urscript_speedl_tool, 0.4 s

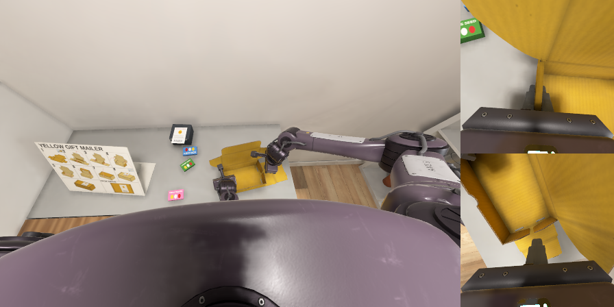R 188 738 311, 0 99 11, 8 -11 99, 0. L -40 822 278, -13 85 51, 97 0 24, 9. Base. Camera 842, 0 88 47, 100 0 0

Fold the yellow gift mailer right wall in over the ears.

speedl(in_tool([-0.066, 0.024, -0.009, 0.09, -0.07, 1.14]), a=5) # right
rq_move(254) # right
speedl(in_tool([0.000, 0.000, 0.000, 0.00, 0.00, 0.00]), a=5) # left
rq_move(239) # left
set_base([0.000, 0.000, 0.000])
